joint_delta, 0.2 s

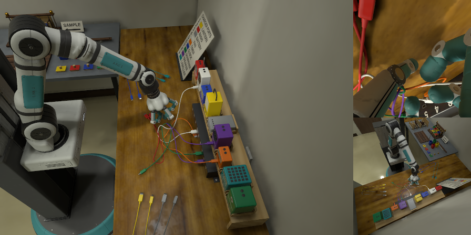R joints -16 13 121 -20 33 52, 548 97 31, 29 -11 -95, 89 -32 31, 20, tips 0 0 147, 26 -8 108, 16 22 108, -15 22 109, -26 -8 108. Torso joints 470. Base. Camera 507 -608 906, 9 62 -78, 99 -13 1

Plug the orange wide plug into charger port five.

R511525485497486494499t500500500i500500500m500500500r500500500l500500500 B500500500
